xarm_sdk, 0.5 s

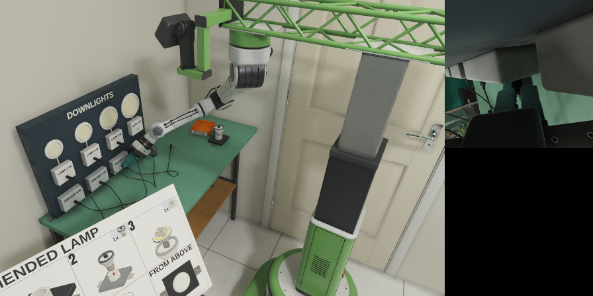R 856 173 51, 29 75 -60, 6 -64 -77, 11. Base. Camera -166 960 961, 44 -71 -55, -84 -54 2
arm.set_servo_cartesian([855.6, 172.9, 51.2, -127.8, -13.4, -11.2])
arm.set_gripper_position(98)
base.move(0.0, 0.0, 0.0)

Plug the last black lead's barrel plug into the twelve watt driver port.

arm.set_servo_cartesian([857.2, 173.1, 50.8, -128.0, -13.2, -11.1])
arm.set_gripper_position(233)
base.move(-0.3, -0.1, 0.0)
